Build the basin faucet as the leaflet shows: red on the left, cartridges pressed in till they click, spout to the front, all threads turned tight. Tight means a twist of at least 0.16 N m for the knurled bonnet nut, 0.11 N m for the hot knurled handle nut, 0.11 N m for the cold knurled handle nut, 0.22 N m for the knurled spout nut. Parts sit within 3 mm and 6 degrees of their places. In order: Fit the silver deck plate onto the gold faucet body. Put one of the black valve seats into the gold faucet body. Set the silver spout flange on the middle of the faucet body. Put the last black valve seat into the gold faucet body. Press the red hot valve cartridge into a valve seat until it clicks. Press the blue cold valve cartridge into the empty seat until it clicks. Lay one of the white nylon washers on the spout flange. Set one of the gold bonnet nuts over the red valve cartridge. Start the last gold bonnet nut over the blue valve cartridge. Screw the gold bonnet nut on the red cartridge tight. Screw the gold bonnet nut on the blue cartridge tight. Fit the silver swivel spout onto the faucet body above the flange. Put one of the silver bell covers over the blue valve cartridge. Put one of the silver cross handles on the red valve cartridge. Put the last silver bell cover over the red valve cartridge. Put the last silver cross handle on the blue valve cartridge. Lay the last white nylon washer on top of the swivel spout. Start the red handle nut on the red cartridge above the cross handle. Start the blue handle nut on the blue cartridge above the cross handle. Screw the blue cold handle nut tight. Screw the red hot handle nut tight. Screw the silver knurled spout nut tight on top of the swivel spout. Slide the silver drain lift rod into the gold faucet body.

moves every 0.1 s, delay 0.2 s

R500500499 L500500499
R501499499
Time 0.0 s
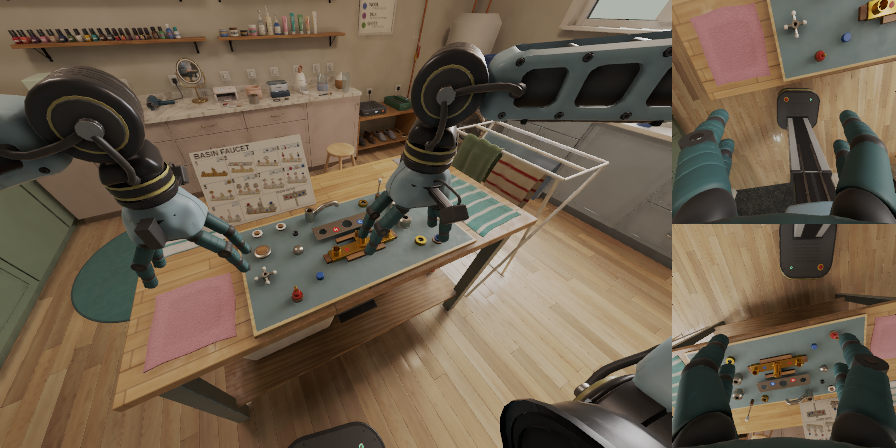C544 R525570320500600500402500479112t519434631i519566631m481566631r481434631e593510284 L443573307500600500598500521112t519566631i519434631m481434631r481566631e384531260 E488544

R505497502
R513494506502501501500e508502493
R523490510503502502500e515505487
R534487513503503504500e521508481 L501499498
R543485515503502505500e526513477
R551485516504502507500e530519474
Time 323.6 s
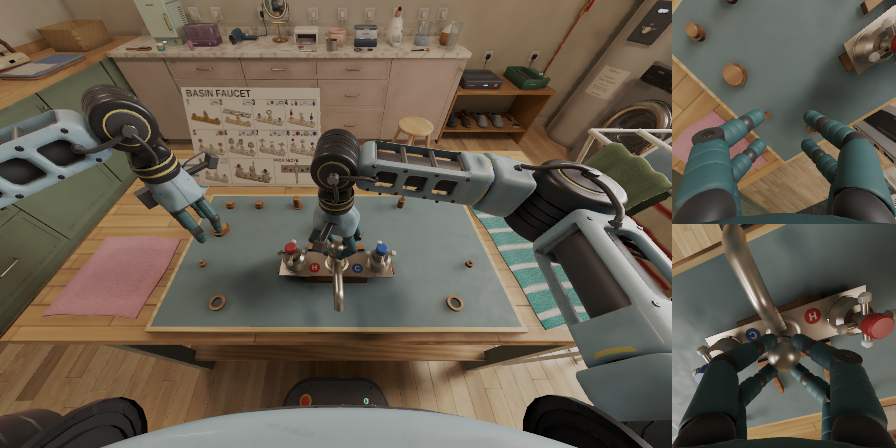C551 R497604321500600500405500532012t519486631i519515631m481514630r481486630e572556306 L427592326500600500578500438040t518528632i519472631m481472631r481528631e377546269 E500551

R501498498500537500500i500478489
R501498498500556500500
R501497498500566500500
R501497498500569500500
R501497498501570500500
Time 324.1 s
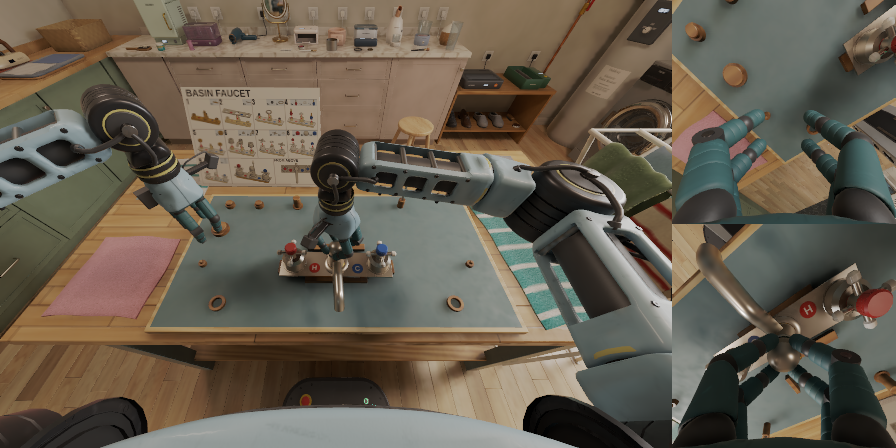C551 R497605321500600499428500570009t519488630i519513630m481512630r481488630e572556306 L427592326500600500578500438040t518528632i519472631m481472631r481528631e377546269 E500551

R501498498501570500500
R501498498501570500500
R501497499500570500500
R501497499500570500500
R500498499501569500500
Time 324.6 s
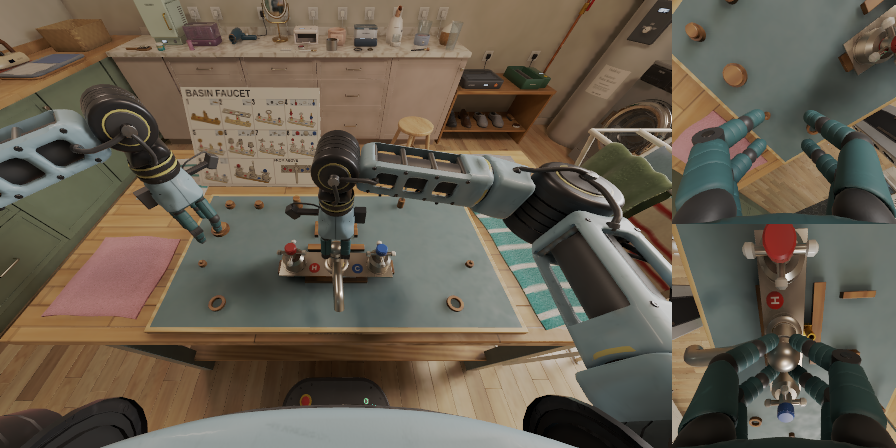C551 R497605321500600500514500599009t519488630i519513630m481512630r481488630e572557306 L427592326500600500578500438040t518528632i519472631m481472631r481528631e377546269 E500551

R500498499501569500500
R500497499501570500500
R500497499500570500500
R500497499500570500500
R501497499500570500500
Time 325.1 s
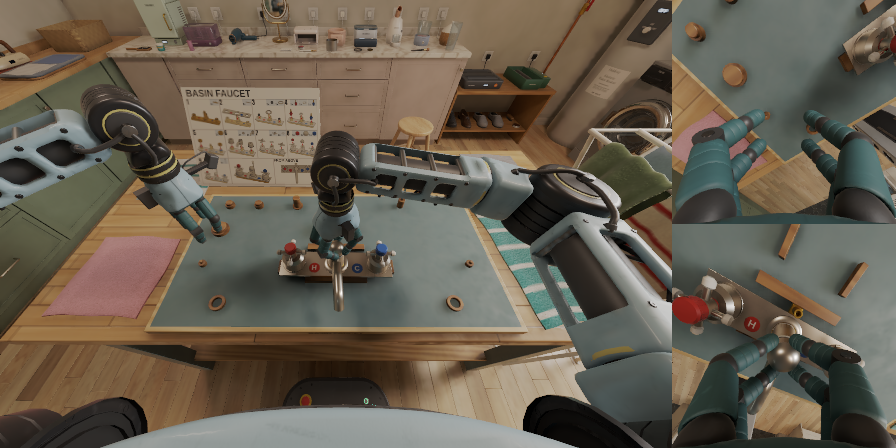C551 R497605321500600500592500539009t519488630i519513630m481512630r481488630e571558306 L427592326500600500578500438040t518528632i519472631m481472631r481528631e376546269 E500551

R501497499501570500500
R501497499501570500500
R501497499500570500500
R501497499500570500500
R501498499500570500500
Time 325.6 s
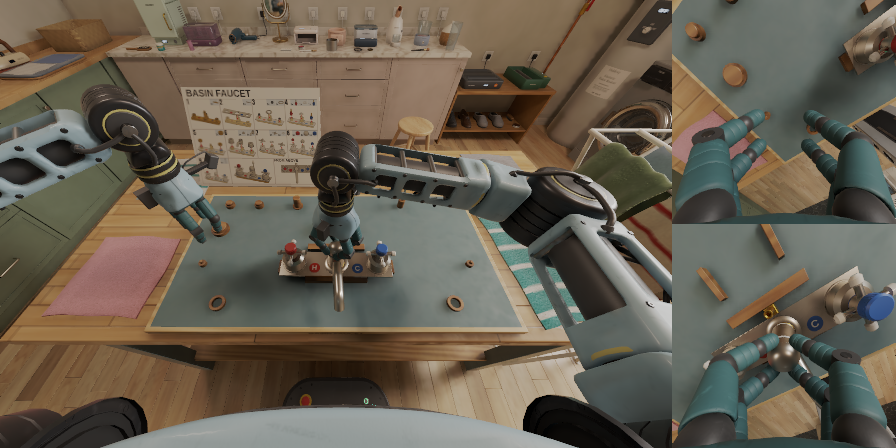C551 R497605321500600500573500432009t519488630i519513630m481512630r481488630e571559306 L427592326500600500578500438040t518528632i519472631m481472631r481528631e377546269 E500551

R501497499500570500500
R501497499500570500500
R501497499500570500500
R501497499500570500500
R501497499500570500500
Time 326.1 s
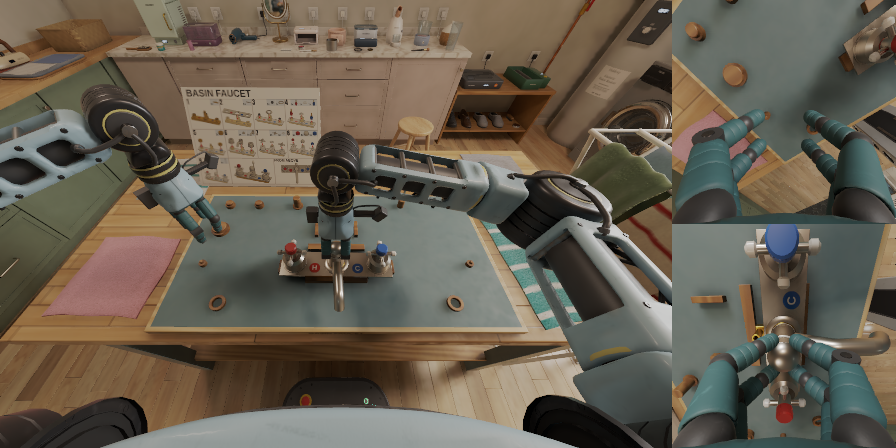C551 R497605321500600500478500402009t519488630i519513630m481512630r481488630e571561306 L427592326500600500578500438040t518528632i519472631m481472631r481528631e377546269 E500551

R501497499500569500500
R501497499500569500500
R501497499500555500500
R501497499500533500500
R501497499500514500500
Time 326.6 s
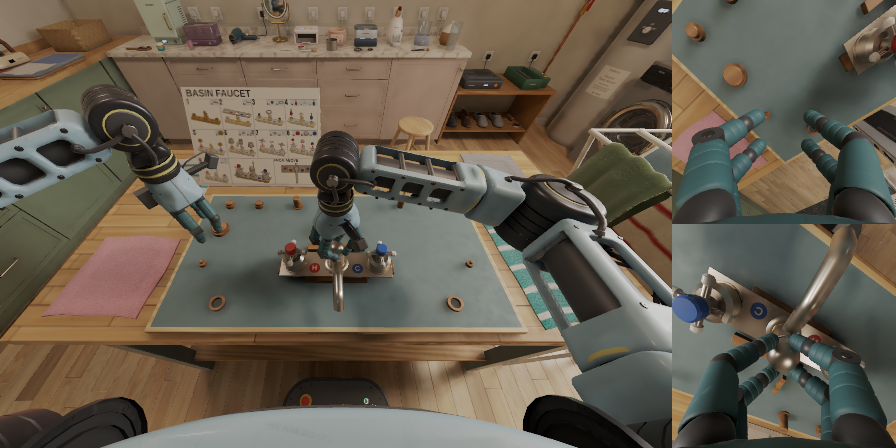C551 R497605321500600500405500468009t519487630i519513630m481512630r481488630e571562306 L427592326500600500578500438040t518528632i519472631m481472631r481528631e377546269 E500551

hold
hold
hold
Rt499509497i501485494m501486494r501514494 L508499495500497499500t500492500i500508500m500508500r500493500
Rt500502499i500496498m500496498r500504498 L515500491500494497500t500487500i500513500m500513500r500488500
